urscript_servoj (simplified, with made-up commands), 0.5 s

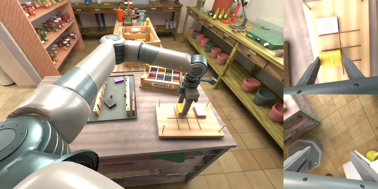R joints 100 73 -87 130 -80 98 -123, 432 -379 1031, 0 0 -100, 0 -100 0, 128. L joints 88 29 -95 102 -93 85 18, 591 107 901, 0 0 -100, -82 -57 0, 65. Torso joints 697. Base. Head 34 45. Camera 123 45 1425, 58 40 -71, 56 -83 0
right: servoj([1.7468, 1.2820, -1.5196, 2.2685, -1.3918, 1.7053, -2.1411])
right: rq_move(0)
left: servoj([1.5340, 0.5075, -1.6561, 1.7822, -1.6247, 1.4753, 0.3186])
left: rq_move(125)
set_torso([0.697])
set_base([0.000, 0.000, 0.0000])
set_head([0.5989, 0.7803])

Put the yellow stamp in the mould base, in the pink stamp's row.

right: servoj([1.7461, 1.2832, -1.5200, 2.2680, -1.3923, 1.7044, -2.1429])
left: servoj([1.5212, 0.5067, -1.6616, 1.7789, -1.6396, 1.4653, 0.3166])
left: rq_move(132)
set_base([0.000, 0.000, -0.0002])
